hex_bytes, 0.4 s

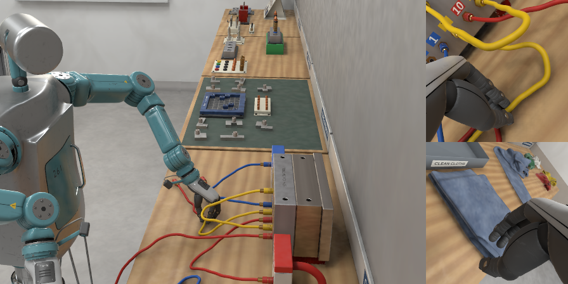R -291 744 843, 0 100 0, 26 0 -97, 27, tips 15 26 124, 21 68 125, 4 68 125. L -19 965 1609, 0 100 0, -96 0 29, 6, tips 15 -31 126, 21 -52 126, 4 -52 127. Base. Camera 981, 0 40 92, 100 0 0

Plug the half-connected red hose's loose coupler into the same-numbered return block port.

800800800800800800B6E8008008008008008008008008008028067FE7F97EC806FFF8406516F47D691975480987E7AA800800800
